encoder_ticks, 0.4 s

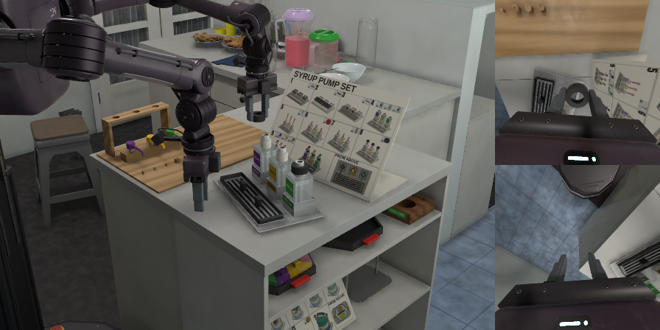R joints 100 33 -118 97 -67 6 155, 490 -156 159, 0 0 -100, 4 100 0, 40. L joints 96 40 -113 64 -74 12 63, 588 339 175, 0 0 -100, 79 62 0, 42. Torso joints 814. Base. Camera 680 -1274 783, -7 90 -43, 100 7 -1
3191,2419,708,3147,1286,2116,3815,40,3138,2504,759,2773,1204,2190,2761,42,814,0,0,2048

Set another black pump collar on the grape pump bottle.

3191,2420,708,3148,1286,2115,3816,40,3167,2346,719,2661,1195,2269,3263,32,814,0,0,2048
